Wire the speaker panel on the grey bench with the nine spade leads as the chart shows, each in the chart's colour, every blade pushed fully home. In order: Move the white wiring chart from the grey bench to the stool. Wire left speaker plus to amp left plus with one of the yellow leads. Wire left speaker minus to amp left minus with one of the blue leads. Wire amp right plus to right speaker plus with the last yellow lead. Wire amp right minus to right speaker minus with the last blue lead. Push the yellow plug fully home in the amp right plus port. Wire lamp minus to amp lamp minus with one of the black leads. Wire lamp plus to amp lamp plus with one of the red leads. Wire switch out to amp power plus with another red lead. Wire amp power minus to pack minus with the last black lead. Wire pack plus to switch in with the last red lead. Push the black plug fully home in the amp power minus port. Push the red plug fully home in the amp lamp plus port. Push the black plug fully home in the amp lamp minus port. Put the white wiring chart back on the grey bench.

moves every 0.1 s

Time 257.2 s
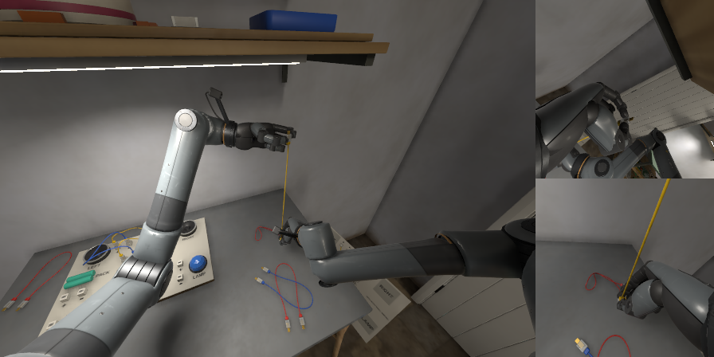C535 R513632345463593507524502597000t517540623i524556625m506546621r486543556e606561288 L514542347576500435437474427001t516467607i525444609m506456565r487458558e434597297 E500536

R501501499499500499500e491468512
Re489466512
R500500500e487468511
R501498500e491478506 L498501500503500501500
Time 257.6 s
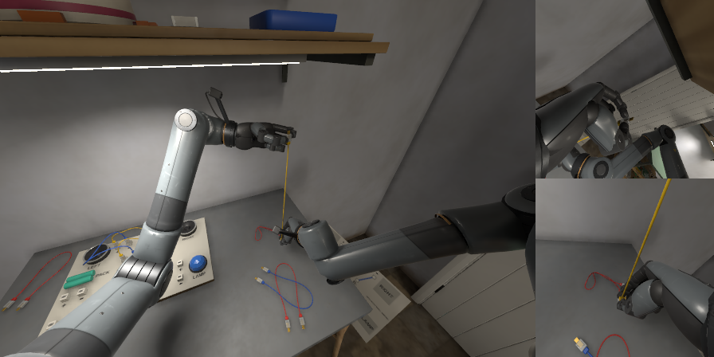C535 R513632344463593507524503597000t517540623i524556625m506546621r486543556e602548292 L514542347576501435437475427001t516467607i525444609m506456565r487458558e434597297 E500536

R503496500500501499500 L497503499506501502500
R506492500501501497500 L495507498511501503500
R508488500502502496500 L493511498517501504500
R510484500502503496500 L490515498522502506500
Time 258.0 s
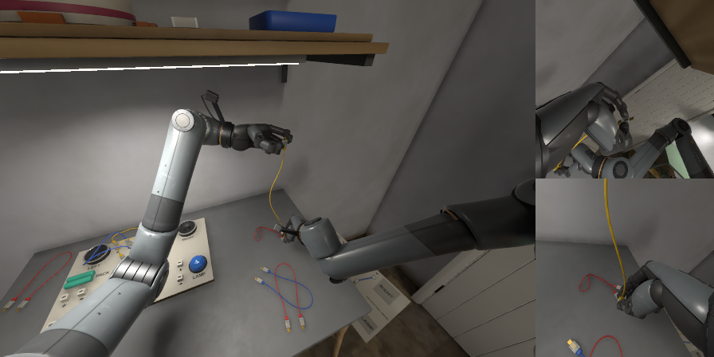C535 R516629344467594509527500596000t517540623i524556625m506545621r486543556e602544292 L511547347574517435437487424001t517467607i525444609m506456565r487458558e432597296 E500536

R511482500502503496500 L489517497525502507500
R512481500501503495500 L488518497525502507500
R513480500501503495500e502484493 L488518496526503507500
R513481501502503495500 L488518496526503507500
